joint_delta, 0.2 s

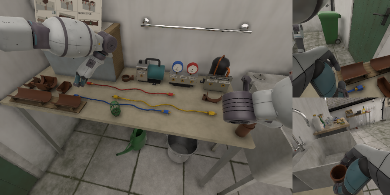R joints 140 41 -136 123 -128 100 25, 698 -321 153, 69 -18 -70, -24 -97 1, 48, tips 23 22 153, 30 92 155, 5 89 155. L joints 129 46 -121 76 -83 112 39, 708 518 144, 4 52 -86, 100 4 7, 20, tips 24 -30 133, 25 -86 135, 8 -54 93. Torso joints 415. Base. Head 16 43. Camera 223 22 592, 70 19 -69, 27 -96 0

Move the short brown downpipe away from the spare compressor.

R499499500498501499499487t500499500i500501500m500501500 L500500500499500500500500t500500499i500500500m501500500 B500500500
